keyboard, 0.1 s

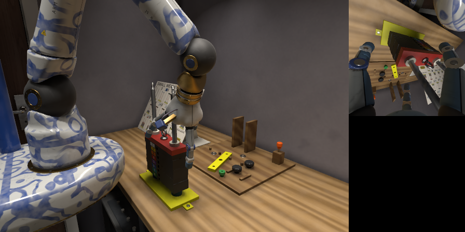R 1 236 575, -18 89 42, -33 -46 82, 142, tips 0 -82 147, 70 41 147, -71 41 146. Base. Camera 431, -1 28 96, 100 3 0

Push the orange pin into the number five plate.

> d5 s9 e2 x15 thumb 0 5 0 index -5 -3 0 middle 5 -3 0
